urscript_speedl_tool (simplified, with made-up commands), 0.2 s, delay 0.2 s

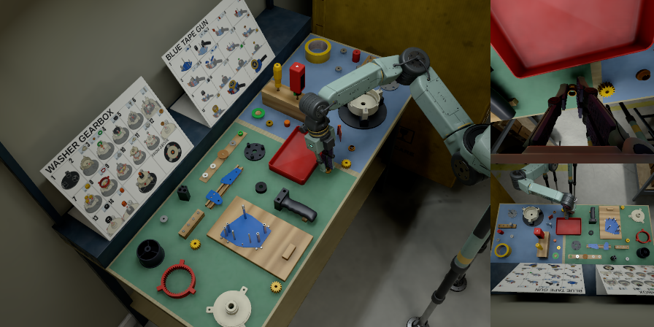R 140 1294 931, 16 97 -18, 75 0 66, 15. Base. Camera 1343, -8 80 59, 100 10 0

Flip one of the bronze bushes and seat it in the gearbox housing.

speedl(in_tool([0.164, 0.122, -0.183, -0.06, 0.01, -0.07]), a=5)
rq_move(237)
set_base([0.000, 0.000, 0.00])
